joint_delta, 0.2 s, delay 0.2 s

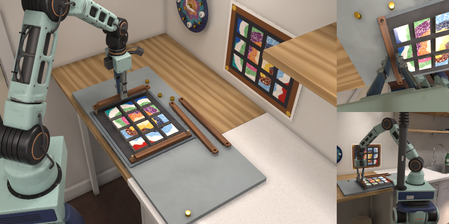R joints -65 33 -8 99 6 48 30, 293 436 81, 0 0 -100, 42 -91 0, 19. Torso joints 419. Base. Camera 305 -756 1000, 11 75 -65, 99 -14 0

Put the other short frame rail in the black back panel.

R505511505500505491496490 B500500500
